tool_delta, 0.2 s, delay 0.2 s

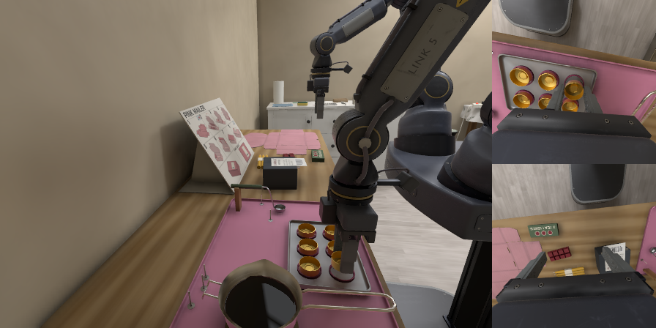R 259 145 905, 0 100 0, -20 0 -98, 110. L 161 316 355, 0 100 0, -10 0 -100, 36. Base. Camera 361, -2 35 94, 100 5 0

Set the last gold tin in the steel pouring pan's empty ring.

R500500500500500500500 L501500507500500500499 B500500500
